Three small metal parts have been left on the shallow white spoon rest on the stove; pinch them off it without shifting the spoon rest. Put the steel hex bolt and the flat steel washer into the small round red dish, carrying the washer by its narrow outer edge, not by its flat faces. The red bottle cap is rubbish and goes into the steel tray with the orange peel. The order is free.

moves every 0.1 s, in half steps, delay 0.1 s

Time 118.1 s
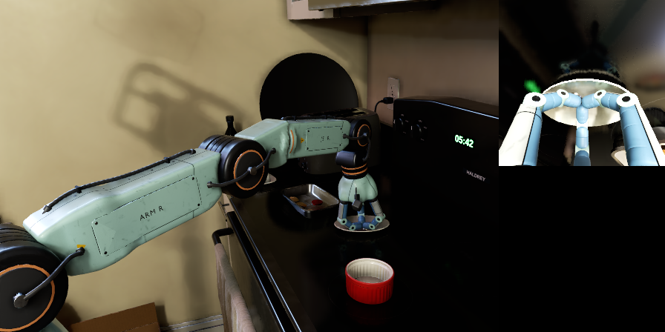C519 R559628491514599507427505568003t500490633i507505632m492505632e487560428

R500496500500498500500
R500492500
R500486500
R498482499
R498478499
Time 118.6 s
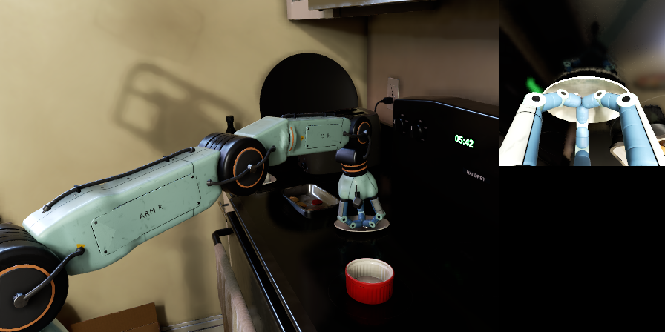C519 R559626491514599507427505568003t500490633i507505632m492505632e487559428

R497476497t500504497i497497497m503496498
R497476497
R495478496
R497488497
R498494499
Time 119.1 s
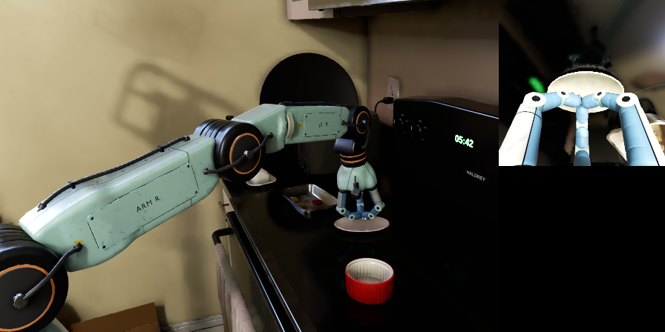C519 R558620490514599507427505568003t500490633i507504632m492505632e486552427

hold
hold
R497490484
R494480464
R490468441500502500500
R488466425499504502500
